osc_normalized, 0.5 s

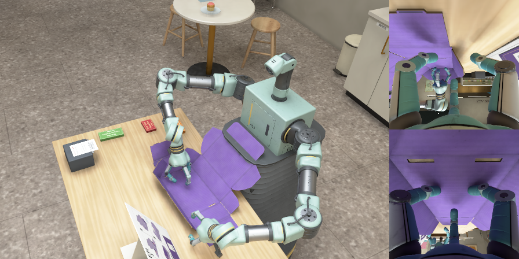R 464 -48 818, 0 35 -94, -86 47 17, 58, tips 0 -36 139, 32 19 140, -32 19 140. L 550 214 854, 0 -71 -71, 86 36 -36, 71, tips 0 44 146, 38 -21 146, -37 -22 146. Base. Camera 1046 907 2127, -41 -62 -67, -85 52 4

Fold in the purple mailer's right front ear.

[-0.003, 0.000, 0.002, 0.000, 0.000, 0.000, 0.11, 0.000, -0.004, -0.008, 0.014, 0.001, 0.001, 0.000, 0.000, 0.000, 0.002, -0.215, -0.011, 0.000, 0.000, 0.000, 0.00, 0.000, 0.000, 0.000, 0.000, 0.000, 0.000, 0.000, 0.000, 0.000, 0.000, 0.000, 0.000]
